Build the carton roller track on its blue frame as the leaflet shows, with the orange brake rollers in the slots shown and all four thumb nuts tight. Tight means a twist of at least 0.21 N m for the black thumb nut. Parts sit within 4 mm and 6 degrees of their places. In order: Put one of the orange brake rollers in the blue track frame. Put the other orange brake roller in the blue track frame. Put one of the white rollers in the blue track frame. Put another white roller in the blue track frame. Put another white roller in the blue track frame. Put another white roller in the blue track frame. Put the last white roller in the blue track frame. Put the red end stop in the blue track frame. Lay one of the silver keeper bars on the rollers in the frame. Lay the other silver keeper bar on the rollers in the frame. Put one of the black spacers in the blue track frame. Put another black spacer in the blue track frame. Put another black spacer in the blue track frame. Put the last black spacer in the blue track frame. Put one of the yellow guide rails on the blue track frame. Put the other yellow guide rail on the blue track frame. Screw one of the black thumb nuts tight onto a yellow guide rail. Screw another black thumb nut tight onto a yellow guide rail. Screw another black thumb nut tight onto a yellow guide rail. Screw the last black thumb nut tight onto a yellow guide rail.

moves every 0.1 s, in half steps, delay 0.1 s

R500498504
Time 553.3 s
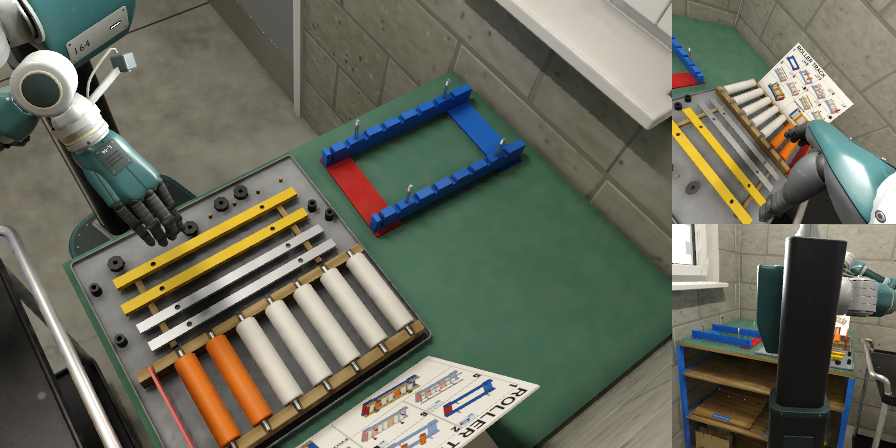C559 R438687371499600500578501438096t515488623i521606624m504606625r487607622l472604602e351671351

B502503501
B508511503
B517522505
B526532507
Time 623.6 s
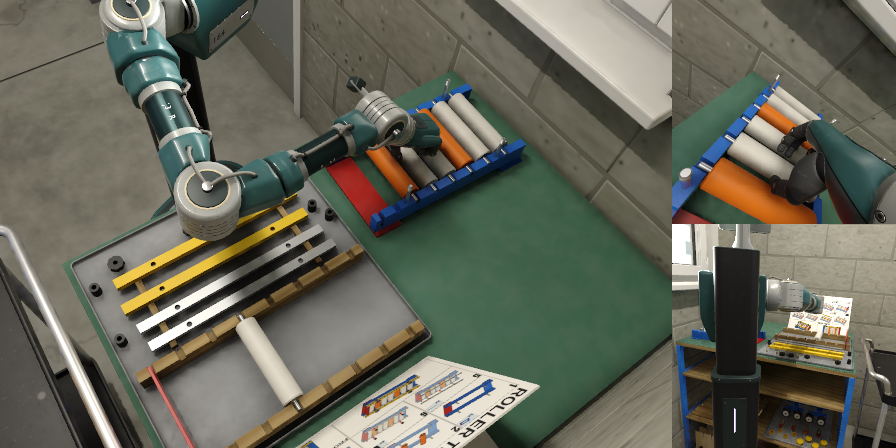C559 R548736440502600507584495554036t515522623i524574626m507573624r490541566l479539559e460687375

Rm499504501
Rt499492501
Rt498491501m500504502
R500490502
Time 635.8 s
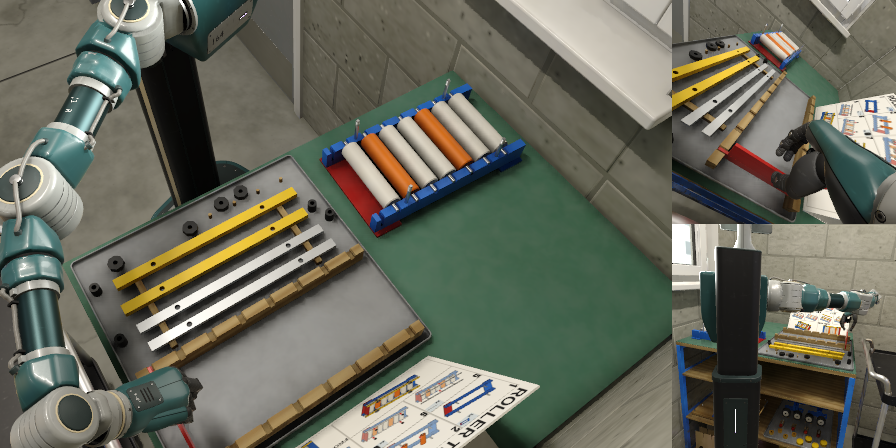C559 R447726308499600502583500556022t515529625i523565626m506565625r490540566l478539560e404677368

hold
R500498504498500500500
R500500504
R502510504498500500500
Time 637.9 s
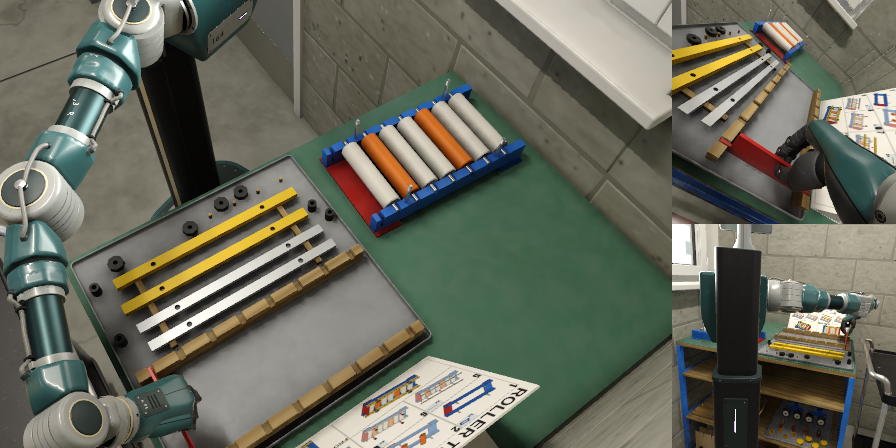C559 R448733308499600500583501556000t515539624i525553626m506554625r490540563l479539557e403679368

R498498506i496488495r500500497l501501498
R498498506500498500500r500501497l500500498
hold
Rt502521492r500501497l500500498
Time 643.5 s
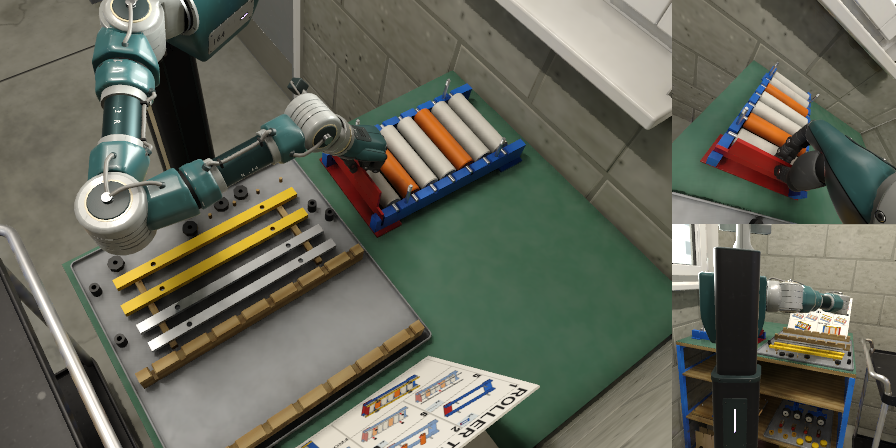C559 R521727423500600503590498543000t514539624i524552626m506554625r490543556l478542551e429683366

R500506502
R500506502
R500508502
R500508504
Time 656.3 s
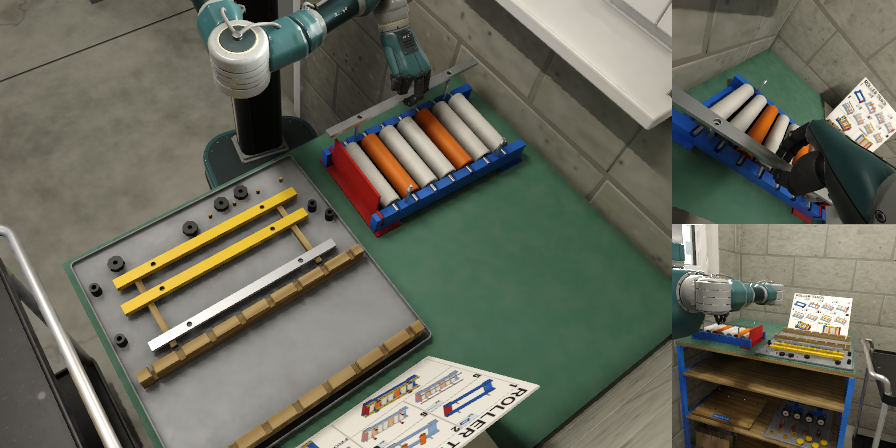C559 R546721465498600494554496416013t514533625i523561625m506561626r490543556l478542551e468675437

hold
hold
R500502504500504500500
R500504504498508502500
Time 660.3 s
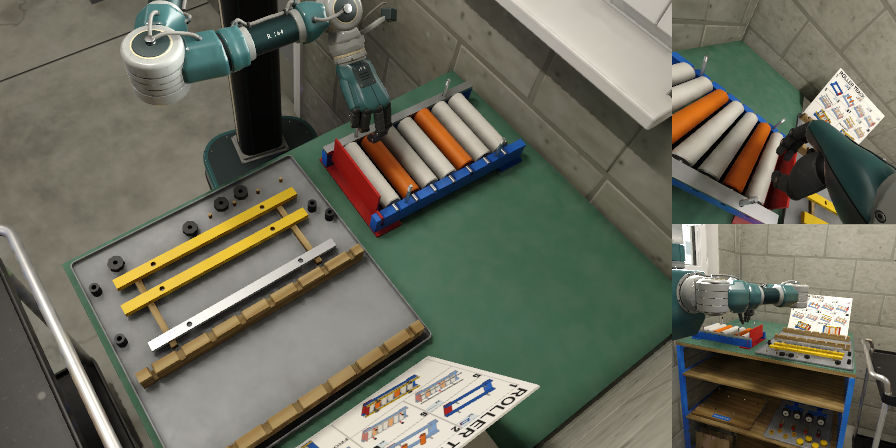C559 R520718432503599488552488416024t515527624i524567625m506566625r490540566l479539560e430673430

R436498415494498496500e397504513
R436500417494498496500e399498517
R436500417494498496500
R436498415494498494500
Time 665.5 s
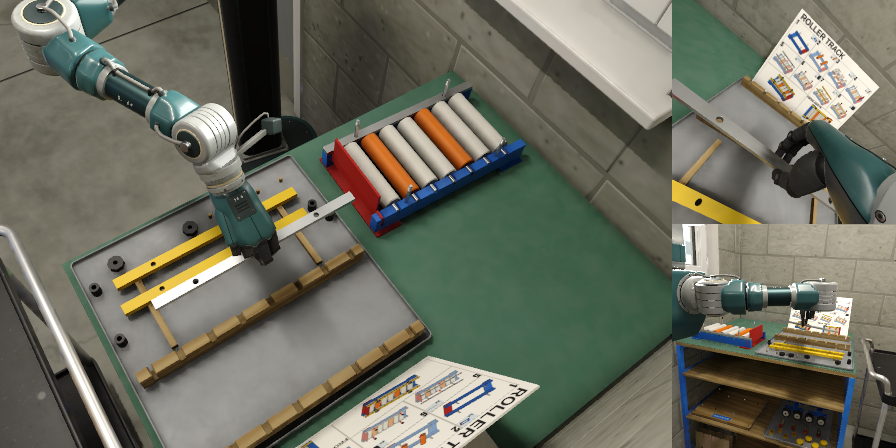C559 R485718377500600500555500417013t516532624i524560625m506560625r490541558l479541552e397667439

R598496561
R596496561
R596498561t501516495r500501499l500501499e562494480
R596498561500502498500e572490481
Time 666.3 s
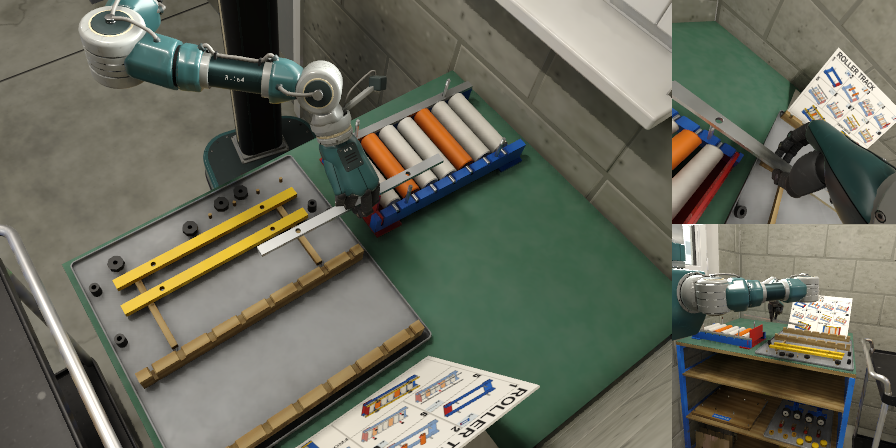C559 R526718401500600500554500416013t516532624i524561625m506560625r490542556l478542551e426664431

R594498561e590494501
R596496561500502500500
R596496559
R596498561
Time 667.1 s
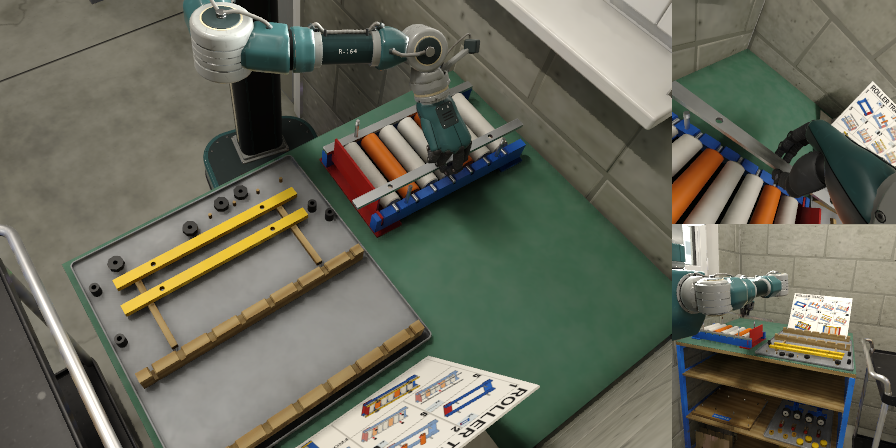C559 R564718423500600500553500416013t516532624i524561625m506560625r490542556l478542551e467664437

R540526527
R515518511
hold
hold
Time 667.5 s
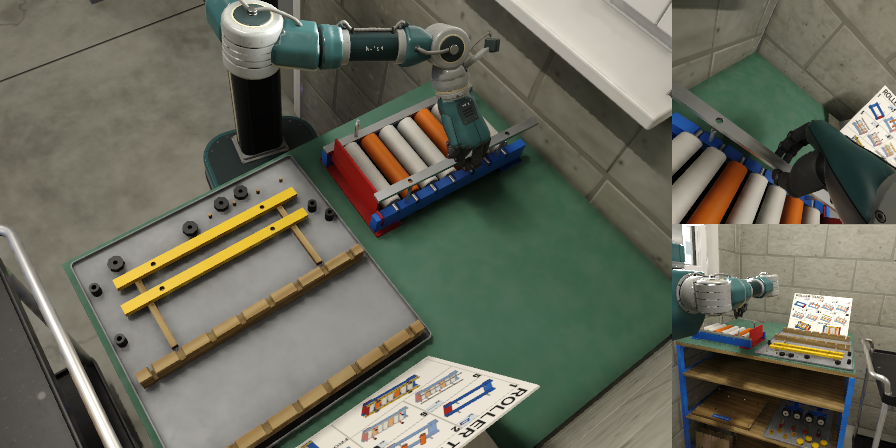C559 R570722426500600500553500415013t516532624i524561625m506560625r490542556l478542551e473666440

R500498504
hold
R502498504496496502500
R502498502492494503500
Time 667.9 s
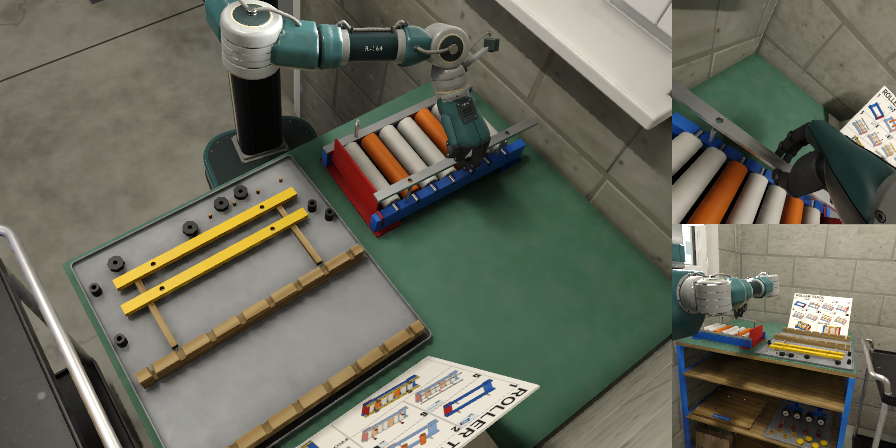C559 R570722426500600499554500416013t516532624i524561625m506560625r490542556l478542551e473666440

R502498502
R502498502498498500500
hold
hold
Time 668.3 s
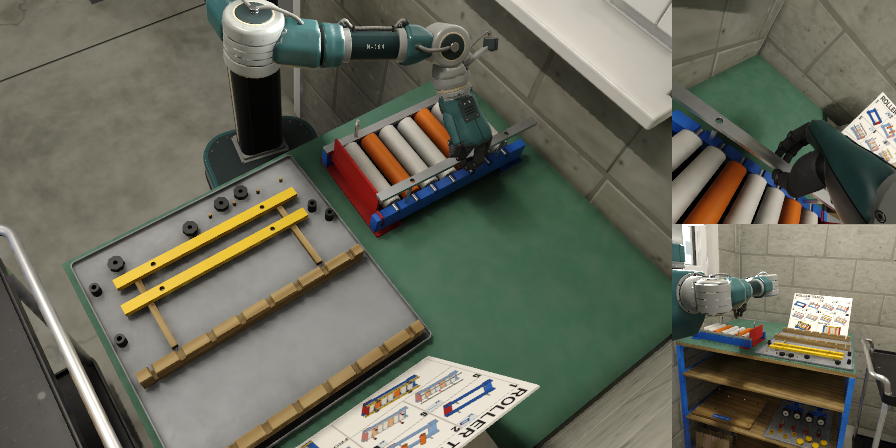C559 R570722426499600497555498417013t516532624i524561625m506560625r490542556l478542551e473666440

Rt500516495m499490496r500501499
hold
R500500504500500502500
R500504504502500504500
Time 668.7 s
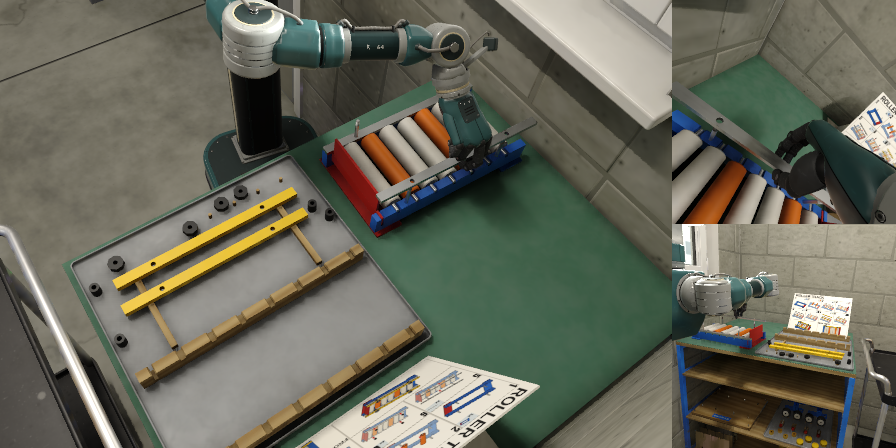C559 R570722426498600497555498417013t515532624i524560625m506560625r490543556l478542551e473666440

R500506504502500504500
R500506502
R498506502
R498508502
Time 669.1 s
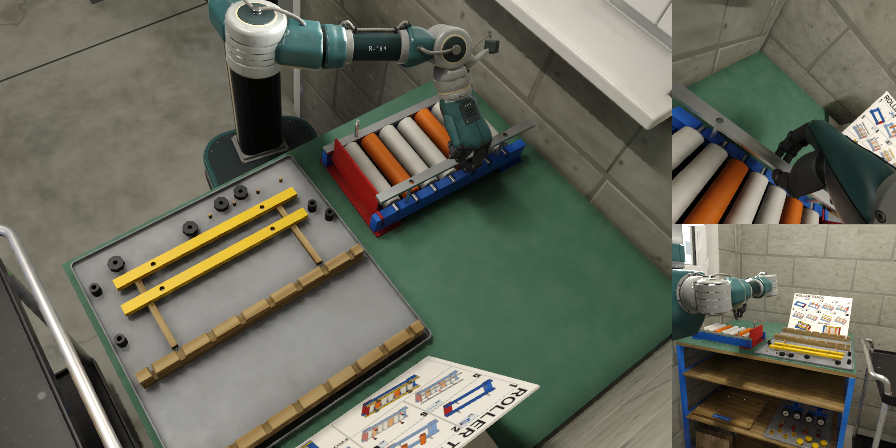C559 R570724427497600498556500417013t515532624i524560625m506560625r490543556l478542551e474666440

R500508502
R500508502
R500506502
hold
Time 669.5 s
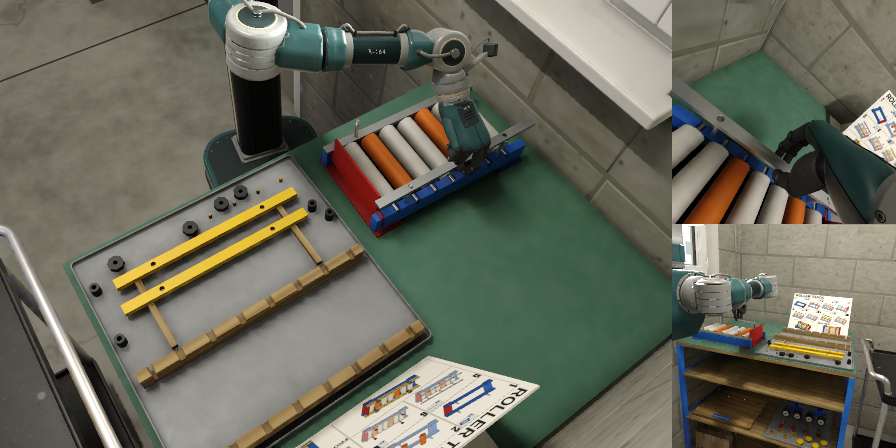C559 R570725427497600498556500417013t515532624i524560625m506560626r490543556l478542551e474668440

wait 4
R498498502m500490495
hold
hold
hold
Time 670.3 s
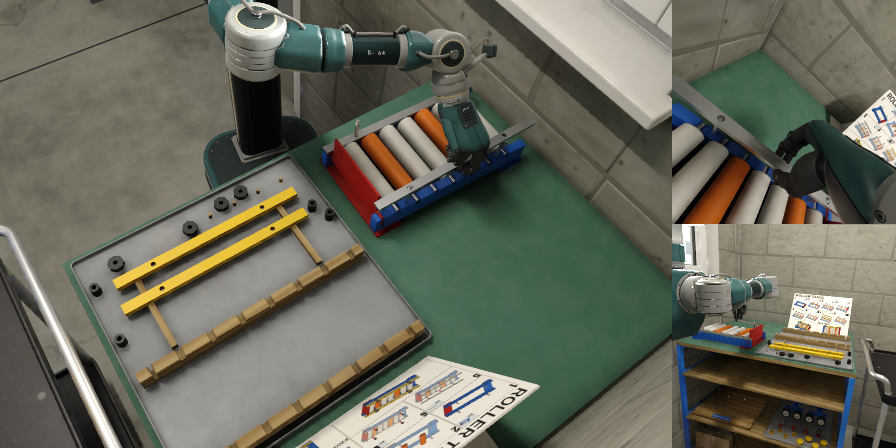C559 R570725427497600498555500417013t515532624i524560625m507560625r490543556l478542551e474668440

R500488502
R500476502
R500470502
R500474502
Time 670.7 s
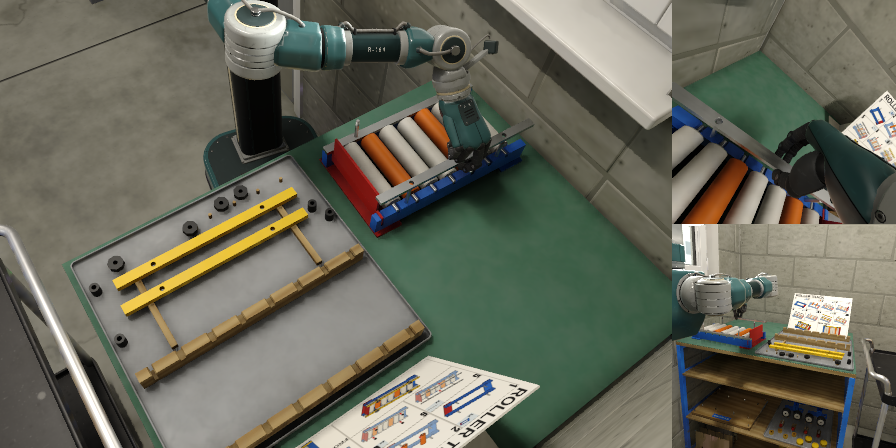C559 R570721427497600498556500417013t515532624i524560625m507560625r490543556l478542551e474666440

R500484502
hold
hold
hold
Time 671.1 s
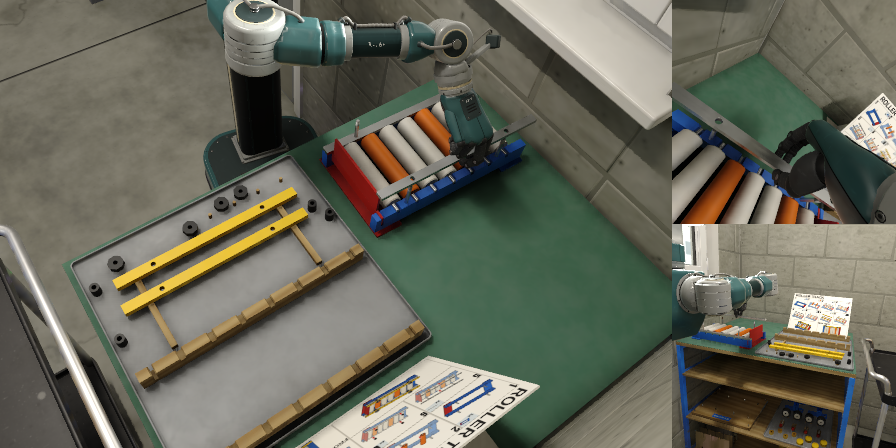C559 R570720426497600498555500417013t515532624i524560625m507560625r490543556l478542551e474665440

R500502502498502500500
R502504502496502500500
R502508502
R500508502
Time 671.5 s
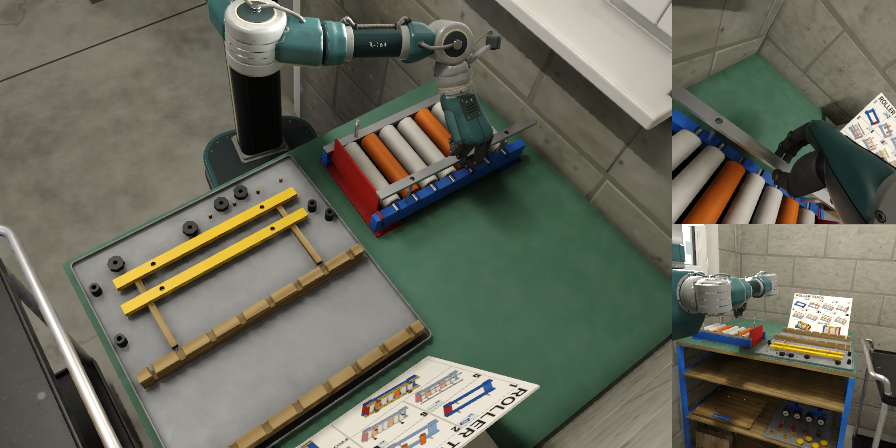C559 R570721426497600496555498416013t515532624i524560625m507560625r490543556l478542551e474666441

R500510502
R500510502
R500510502
R500508502e504500502
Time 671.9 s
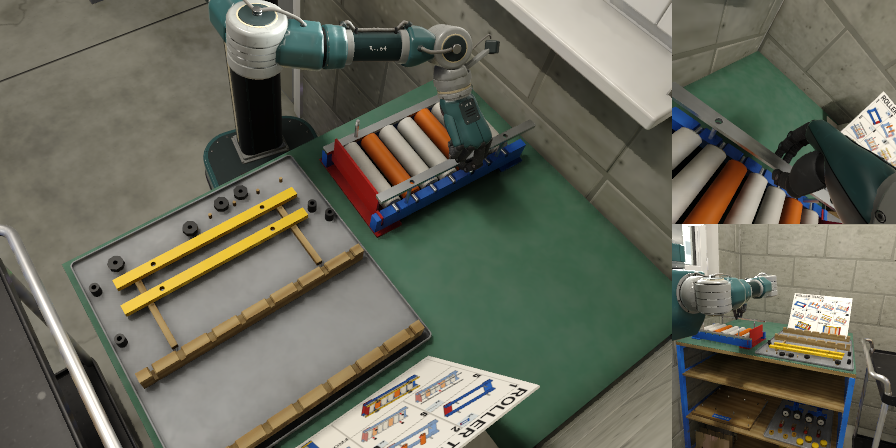C559 R570723426497600496555499416013t515532624i524560625m507560625r490543556l478542551e474667441

R498508502
R498506502
R500504502i499494498m499490494
hold
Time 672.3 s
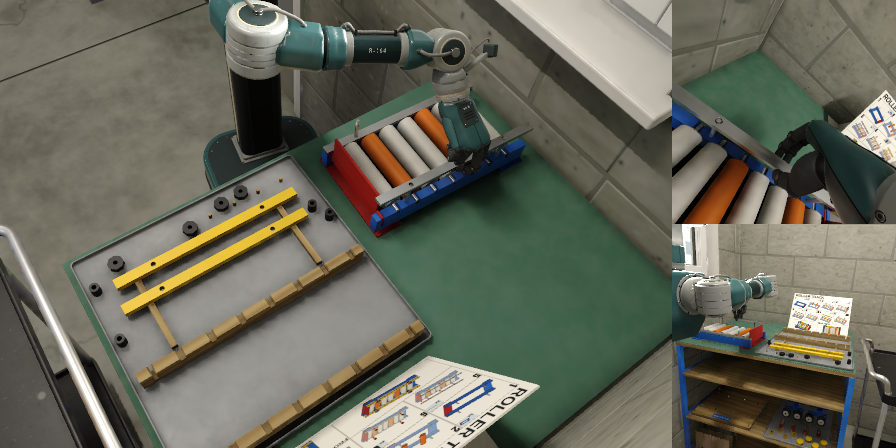C559 R570725426497600496555498416013t515532624i524560625m506560625r490543556l478542551e474667441

hold
hold
R500508502
R500518502e498528498
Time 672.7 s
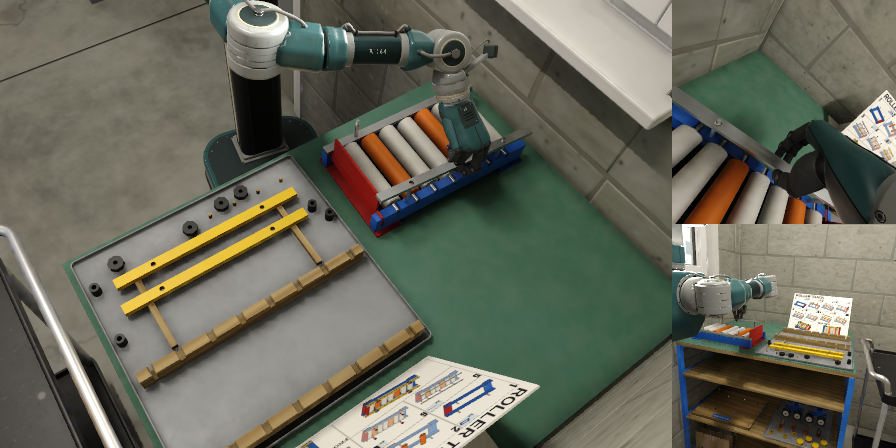C559 R570727426497600496555498416013t515532624i524560625m506559624r490543556l478542551e475668441

R500524502500502500500e502536496
R498526502e500532498
R498524504
R500520502t501512497i499496499m500492497
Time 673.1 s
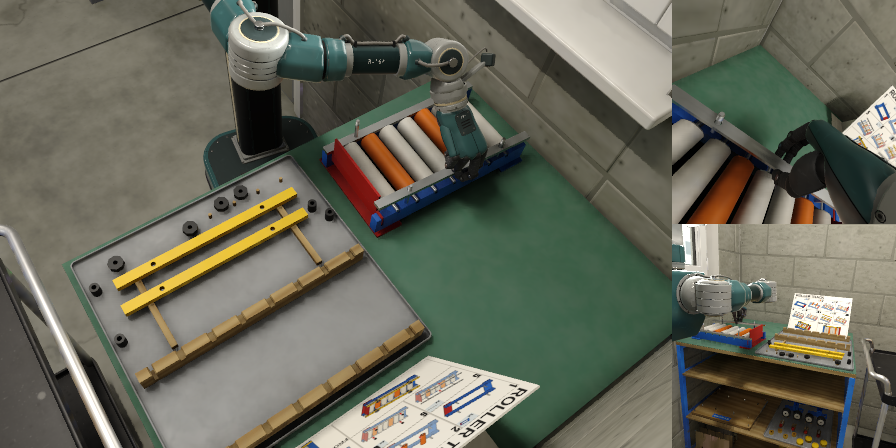C559 R570732426497600496554498416013t515532624i524560625m506559624r490543556l478542551e474674440

R500512502t500504499i500499500m500497499
R500504502500502500500t500499500i500501500m500501500e502516502
Rt500499500i500501500m500501500e498520500
R500500502500498500500t500498500i500502500m500502500
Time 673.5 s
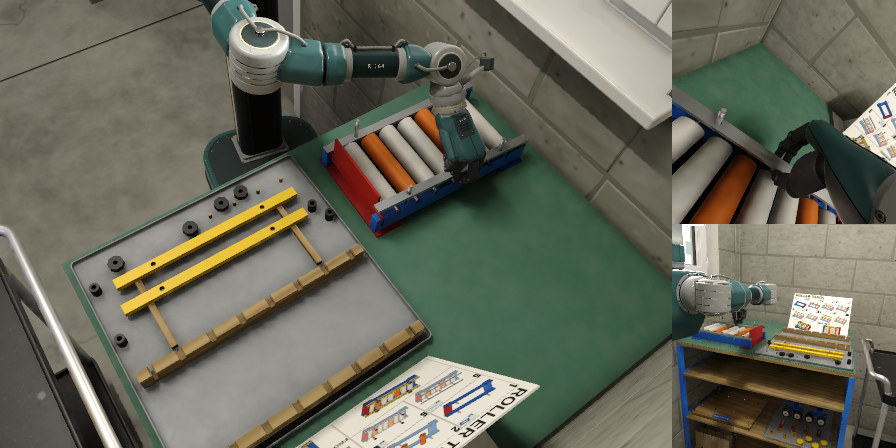C559 R570733426497600496554499416016t516531624i524562625m506561625r490543556l478542551e475676441

Rt500498500i500502500
Rt499495500i500504500m500503500
hold
hold
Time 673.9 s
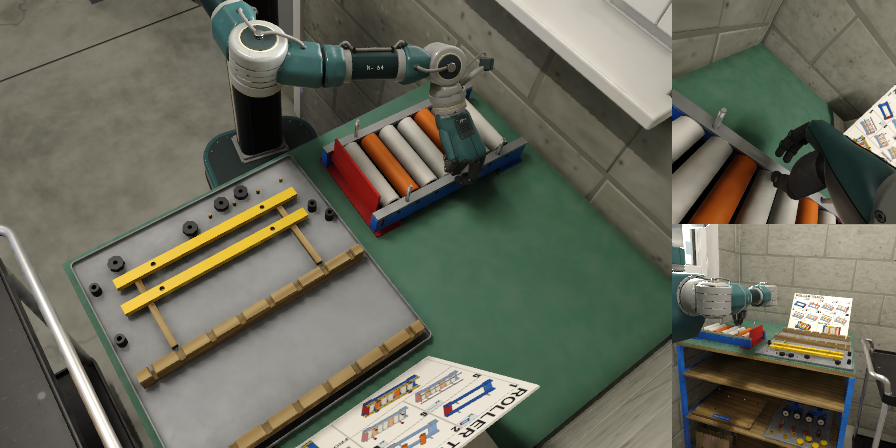C559 R570733426497600496554499416022t515528624i524565625m506564625r490543556l478542551e474677440

R498480502t500498500e502484500
R498458502t500498500e498470498
R500434502t500499500m500501500r500498504l501498502
R500426504t500501500i500501500m500502500r500499503l500499502
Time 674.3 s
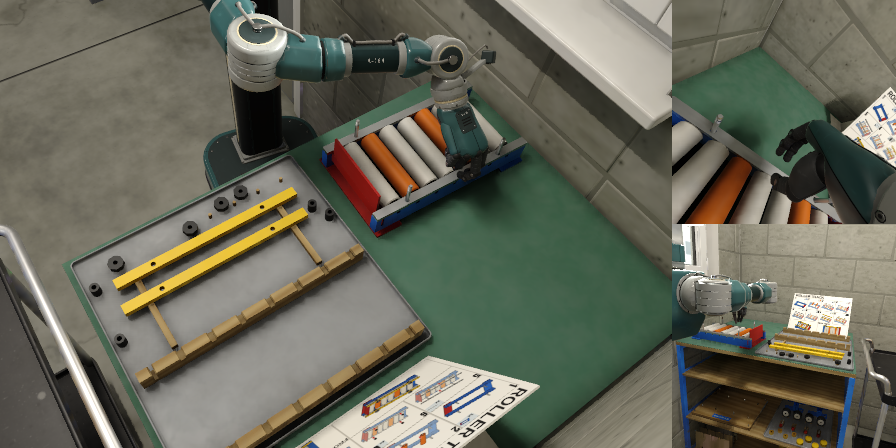C559 R570723426497600496554499416025t515526624i524566625m506565625r490542557l478541552e474672440

R500430502r500498507l500499504
R500450502r500499504l500499503
R500474502l501497504
Rr500500502l501498503
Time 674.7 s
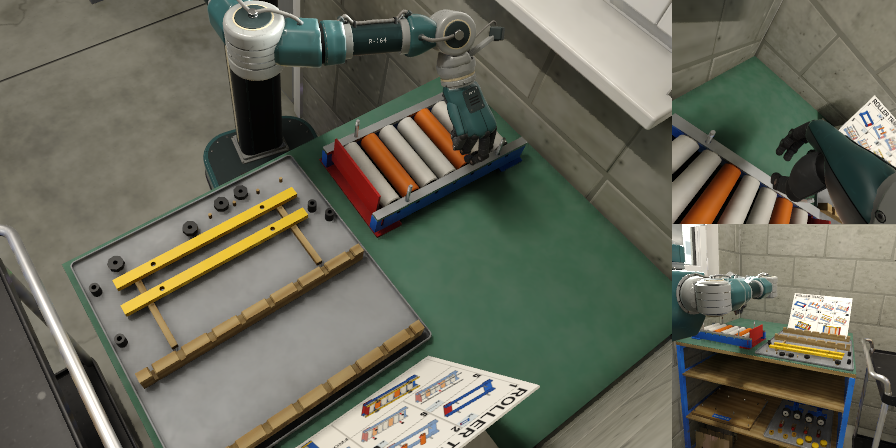C559 R570714426497600496554499416025t515527624i524567625m506566625r490540562l478540556e474667440

R500498502r500500502l501499503
Rr500500502
Rr500500502
Rr500500502l500500501
Rt500499501i500502501
Rt500491502i499512502m499493496
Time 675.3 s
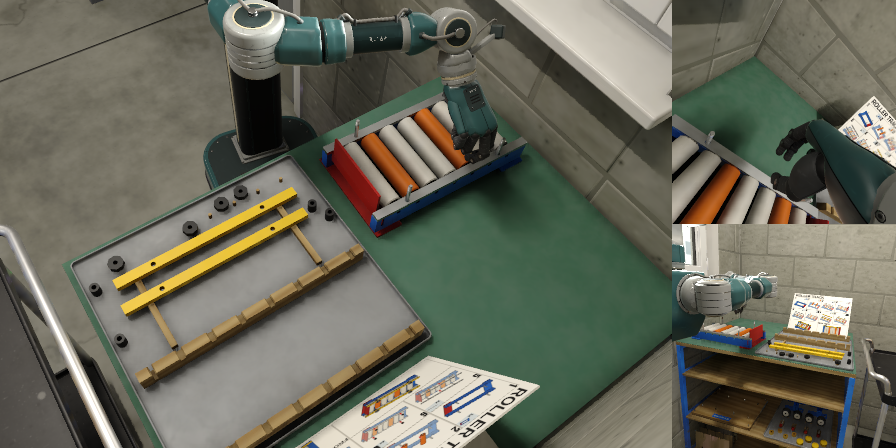C559 R570714426497600496554499416025t515527624i524567626m506566625r490540566l479538559e474667440

Rt500477502i497525502m499482478
Rt500468499i494530499m499479462
Rt500470497i495526497m499485461
Ri495517496m500496475
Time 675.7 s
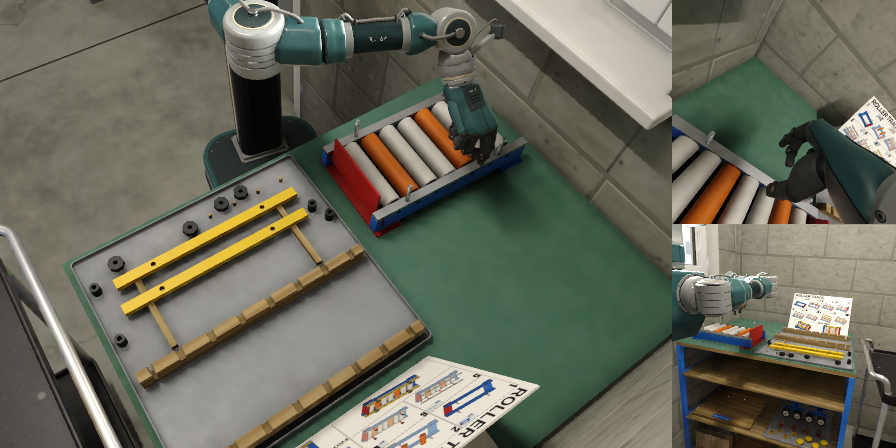C559 R570714426497600496554499416054t515501626i521594627m504546595r490540566l479538559e474667440

Ri495508498m501499487
Ri497502499m501500493
hold
R486500499t500509501i499496501
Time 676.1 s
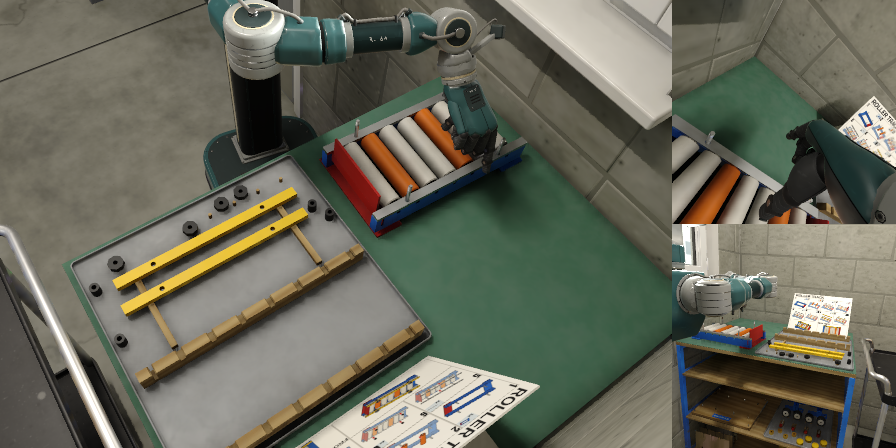C559 R570714426497600496554499416071t515488623i515604624m506543575r490540566l479538559e474667440

R465502491500502498500t500515501i499491501
R439504482500506498500t500515501i500488501e442502472
R416504476502508498500t500512500e422500466
R402506473502508498500t500512500e412498468
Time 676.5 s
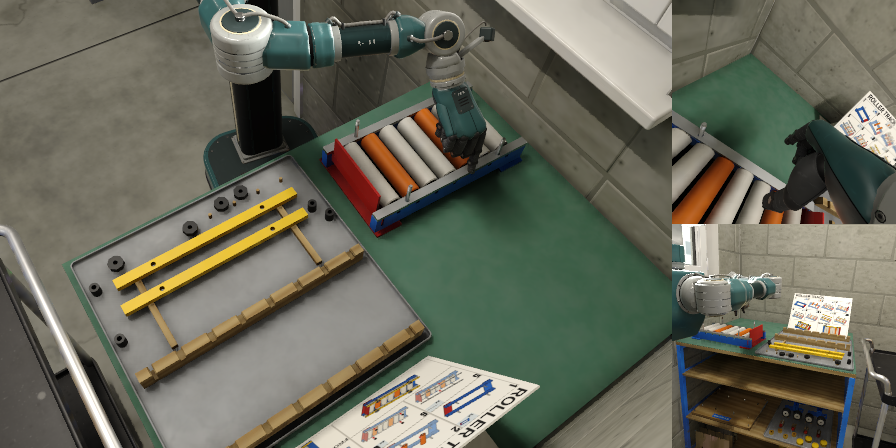C559 R561715424498600496552498415050t515503624i515592627m506543574r490540566l479538559e463667435

R398508470502508500500t500513500i500494499
R400504471502508500500t500512500i500491499
R400504471502508500500t500510500i500490500
R400508471502508500500t500509500i500489500
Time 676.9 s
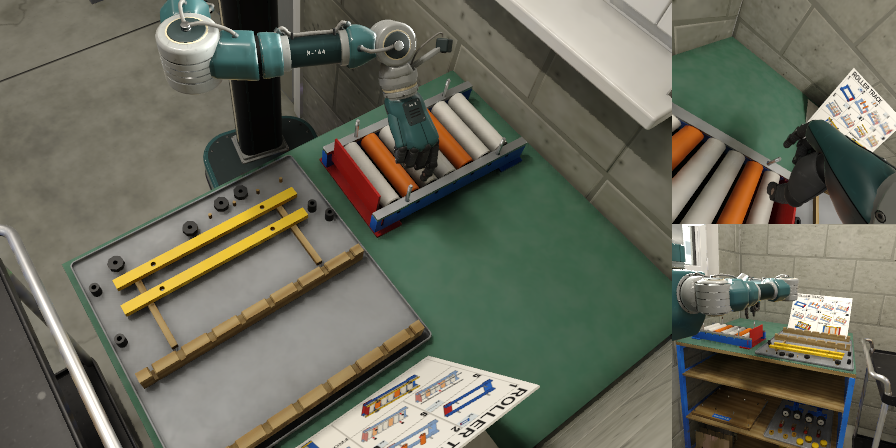C559 R537716416499600498546499411029t515519625i515582625m506543574r490540566l479538559e442668430

R400506471502508500500t500507500i500488500e400502497
R402512471502508498500t500502500i500489500e404502503
R404520473502510498500t500502500i500494500
R423544478502508500500l500501500
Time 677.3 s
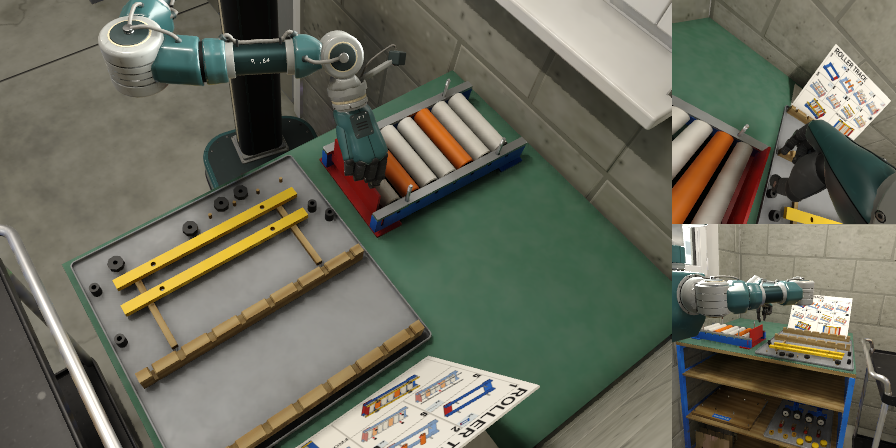C559 R515719410500600500540500409017t515524625i515570626m506543574r490540566l479538559e421670431

R451572486t501508498i501493498m500500499r500500499l500501499
R478580494t500502499i500497499m499500500r500499500l500501500
R492566499t500499500i499500500m500500501r500500501
R500540502500500500500m500500501r500500501e496518502
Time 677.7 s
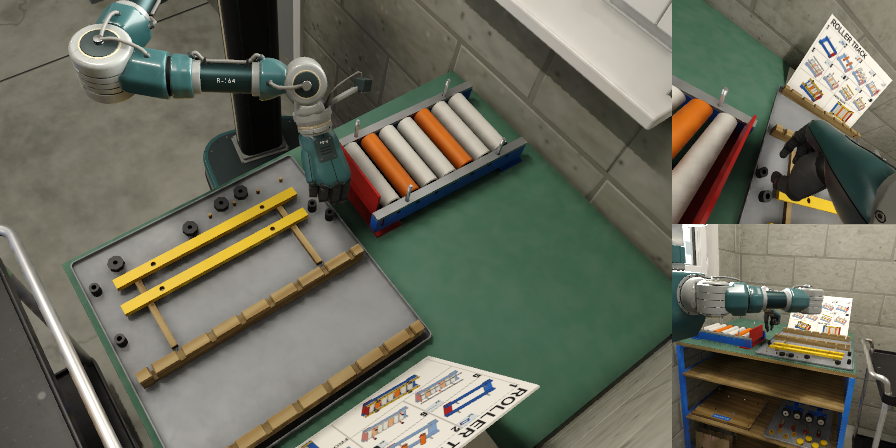C559 R508733408500600500539500408011t515529623i516565624m506543574r490540566l478539559e415678432

R500518502t500498501e502502500
Re500496500
hold
hold
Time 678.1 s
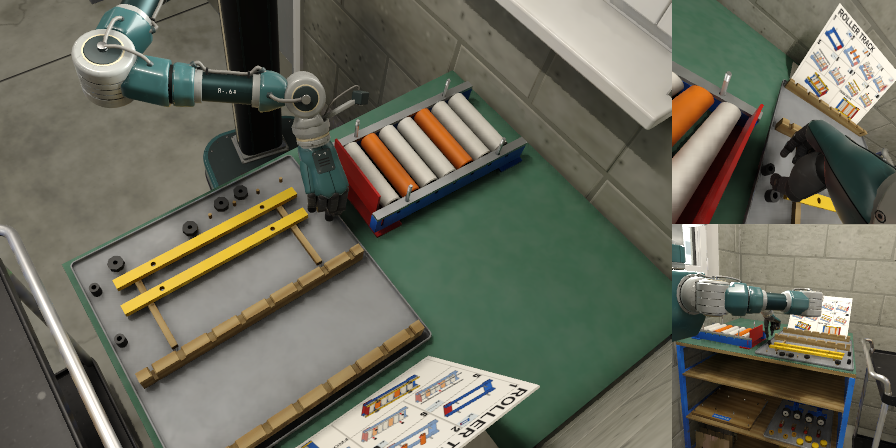C559 R508737408500600500539500408015t515526625i515568625m506543574r490540566l478540559e415678432

R502518502
R502534502498500500500
R502540504
R502536504t500504500i500497500
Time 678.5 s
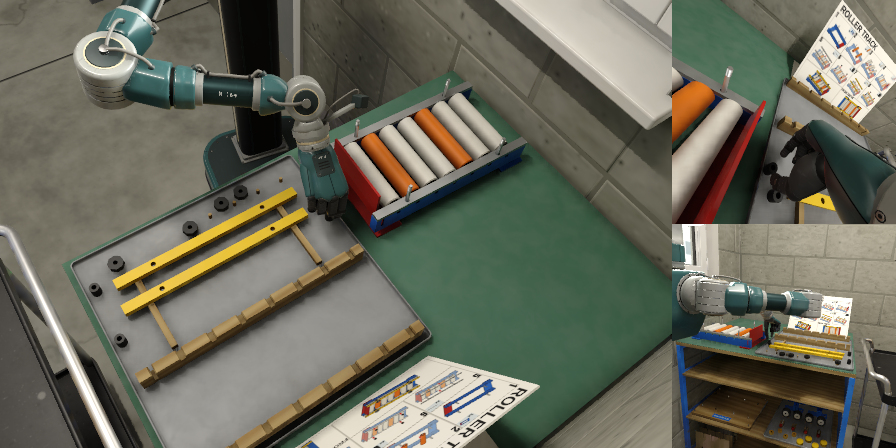C559 R508741408500600500539500408015t515526625i515568625m506543574r490540566l478540559e415681432

R502522502t500506500i500495500
R502508502t500506500
R502500502500502500500t500505500i501495500
Rt500505500i501495500
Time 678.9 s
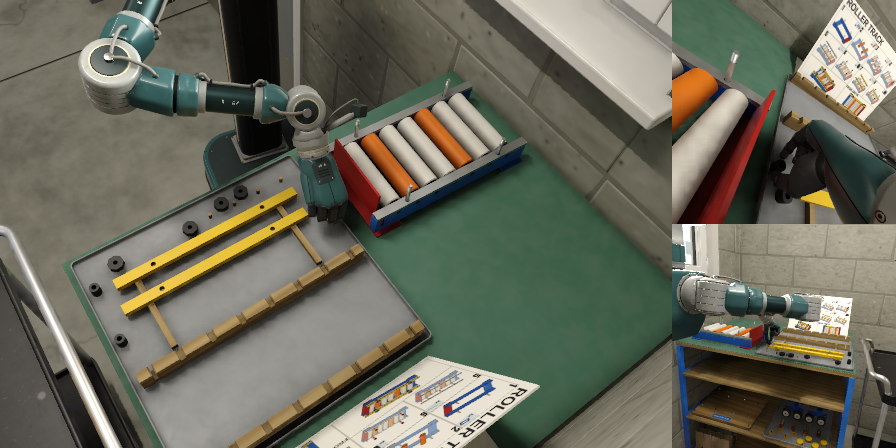C559 R508746408500600500539500408006t515532625i515563625m506543574r490540566l478540559e416683432

R500498502500502500500t500501500
Rt500504499i500496499m500500499r500500499
Rt501509497i501492497m500500497r500500497l501500498
Rt501512496i501490496
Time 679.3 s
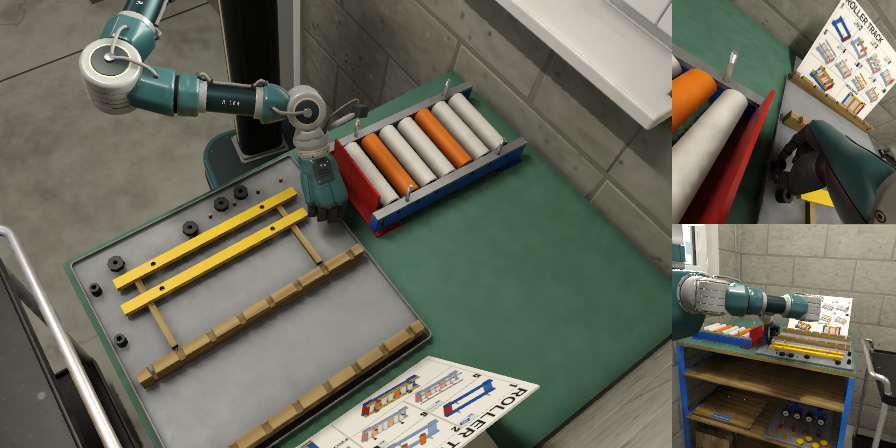C559 R508745408500600500538500407004t515533625i516561625m506543573r490540565l479540559e416683432

R502496502m500500497r500500497l501500497
R502476502t501512497i502489497m500500497r500500497
R500450502m500500497r500500497l500500498
R500422504m500500497r500500497l500500498e496458498
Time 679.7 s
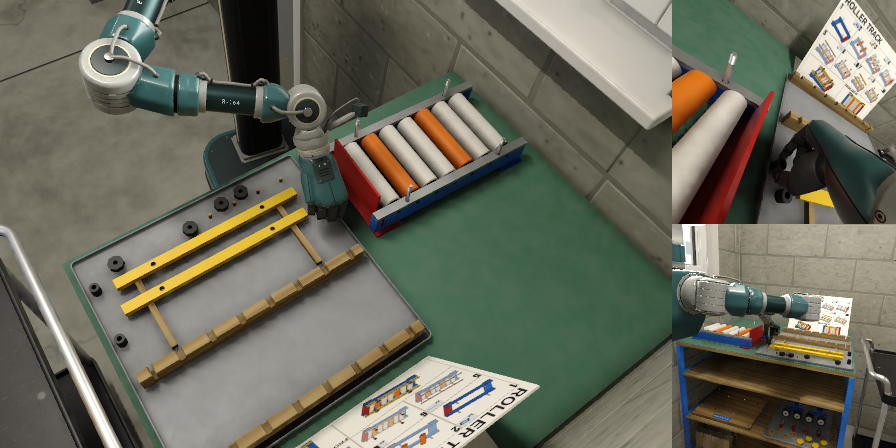C559 R508741408500600500538500407003t516534624i516561625m506544570r490540562l479540556e415680432

R504404504
R515398509m500500497r500500497l500501498
R527406514500498500500
R550436524500486500500i501488496m500500497r500501498l500501498
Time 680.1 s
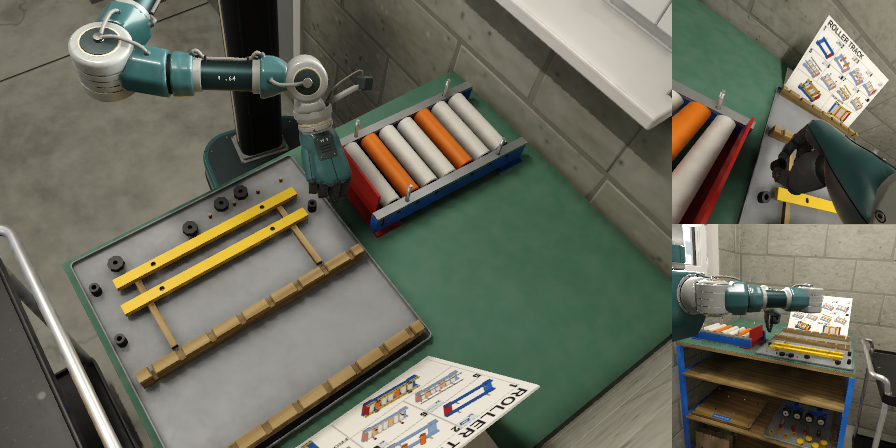C559 R510723409500600500538500407003t516535625i516561626m507544567r490540559l479540554e417671432

R570466531500476502500e549480494
R588488536500470502500t501511496m500501498r499501499l500501498e567492493
R595496539500470500500e573498495
R599500543500470498500m500501498r499501499e576500500
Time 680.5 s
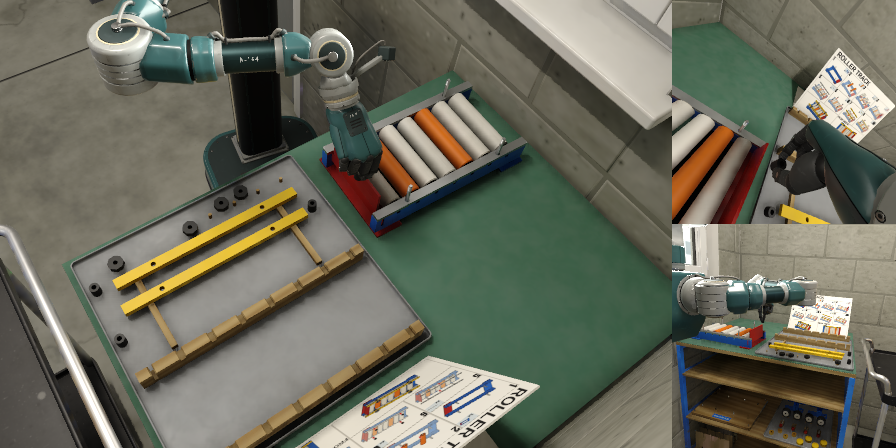C559 R526716415499600500553500415003t516535624i515561625m507544564r490541557l478541552e431668430

R597500543498472498500
R597498541498472500500
R599498541500472500500r500502499
R599500543500470498500
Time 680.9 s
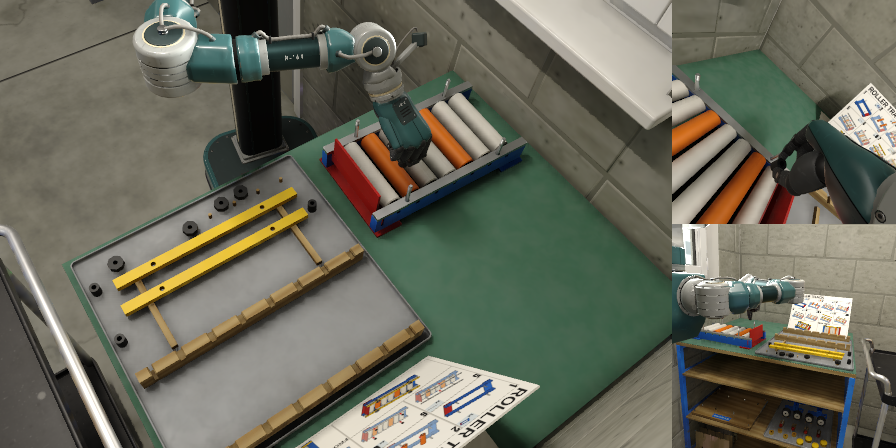C559 R547716423499600500570500429004t516534624i515561625m507545563r490542557l478542551e448669431

R599500543500472498500e583500520
R597500543500472500500
R599498541498472500500
R599502541498470498500
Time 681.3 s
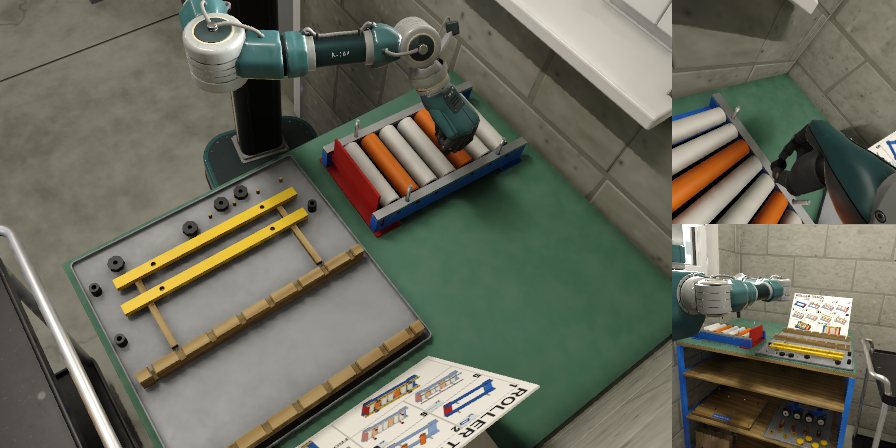C559 R570716432499600500585501447004t516534624i515561625m507545563r490543556l478542551e466669437

R595500541500470498500
R582500536500472498500
R568502529500474498500
R552508524498482498500e550508534
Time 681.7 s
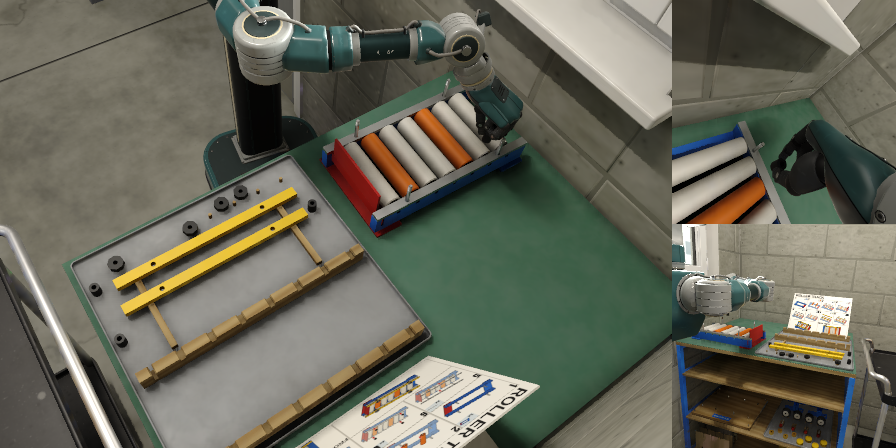C559 R589716439499600500594501466004t516534624i515561625m507545563r490543556l478542551e482672445

R539512519e540504529
R521508512
hold
hold
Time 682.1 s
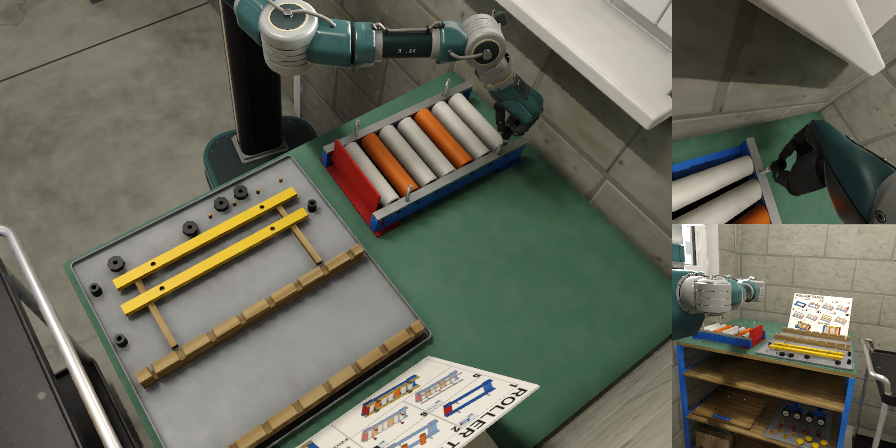C559 R594718442500600499595500469004t516534624i515561625m507545563r490543556l478542551e488673449

hold
hold
hold
R498502502500500498500
R496504502500500494500
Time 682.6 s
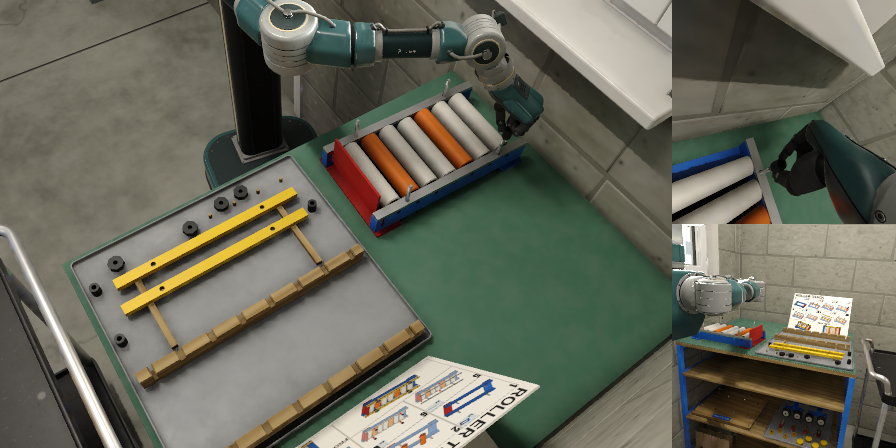C559 R594718442501600499595499469004t516534624i515561625m507545563r490543556l478542551e487673449

R496506502
R496506502
R498506504
R498508502t500511497i502488496
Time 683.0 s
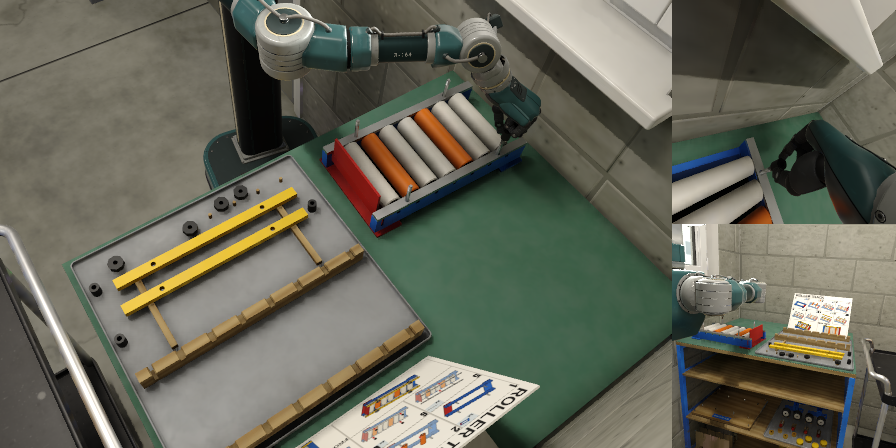C559 R594720442503600499595497469004t516534624i515561625m507545563r490543556l478542551e486674448

R500508502
R500508502
hold
R498502502
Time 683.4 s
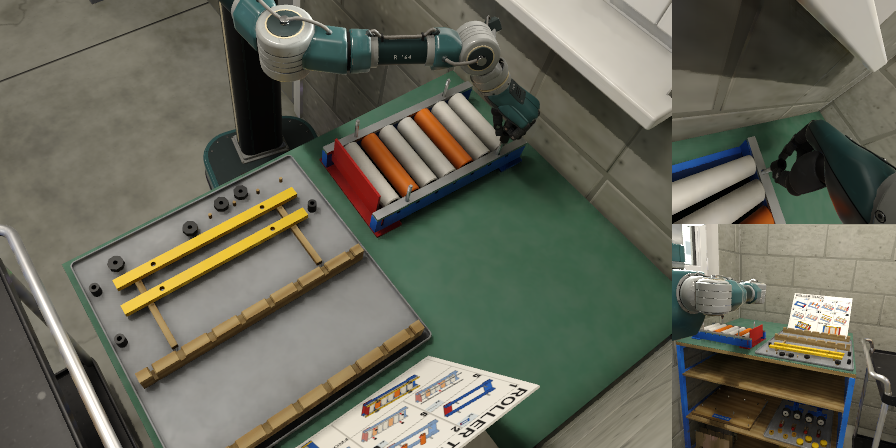C559 R594721442503600500595497469004t515534624i516561625m507545563r490543556l478542551e486675448

hold
hold
hold
R500512502
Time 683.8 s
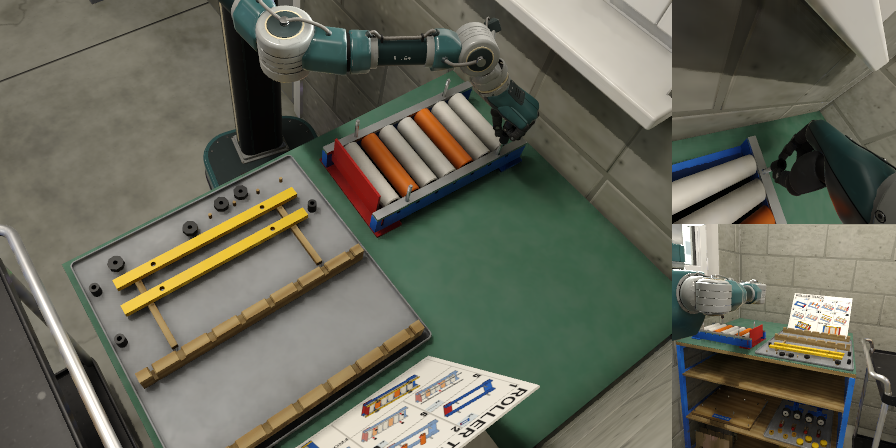C559 R594722442503600499595497469004t515534624i516561625m507545563r490543556l478542551e486675448

R500526502
R498534502
R498534502
R498532502
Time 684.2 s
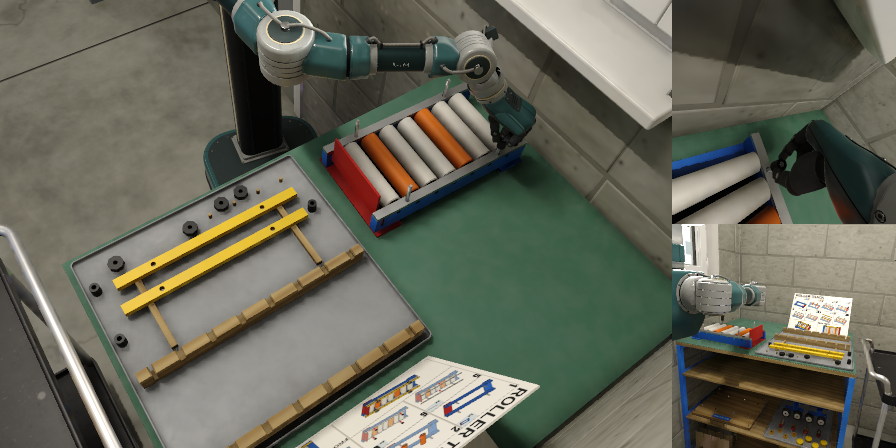C559 R594729442503600500595497469004t515534624i516561625m507545563r490543556l478542551e486679448

R500528502t501509497i502492497
R500516502498502498500t500503499i500497499
Rt500499500i500501500
R498498502t500499500i499501500
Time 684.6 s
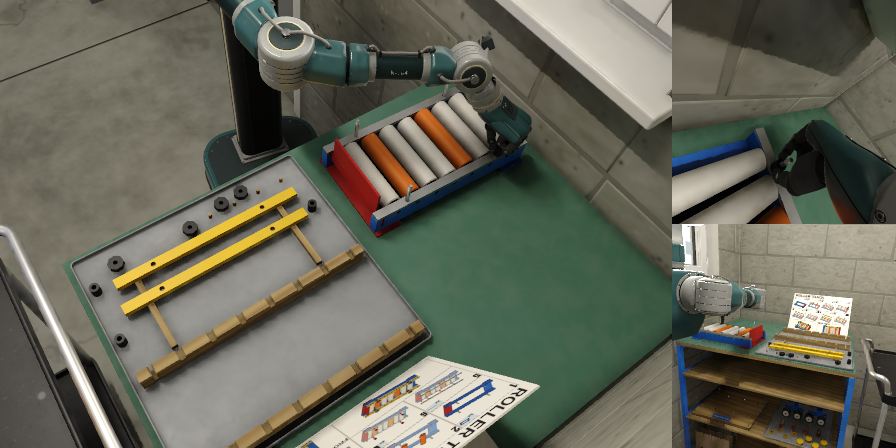C559 R594732442503600499595496469006t515532625i515562625m507545563r490543556l478542551e486681448

Rt500498500i500502500
R498498502500498500500t500498500i500502500
Rt500493500i500505500m500500502r500499501l500499501
Rt500494500r500500503
